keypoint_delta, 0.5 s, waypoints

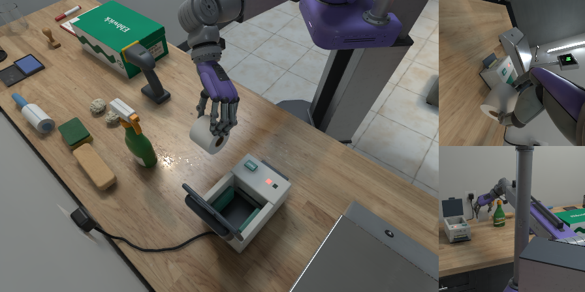R -28 471 394, -34 87 -36, 74 0 -67, 59, tips 16 10 123, 21 84 123, 4 84 123, -13 76 120, -28 78 107. Camera 643, -2 82 57, 100 3 0

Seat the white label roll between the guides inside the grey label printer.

R551485381511500491488499510t499522496i499485500m500490498r500500500l500500500
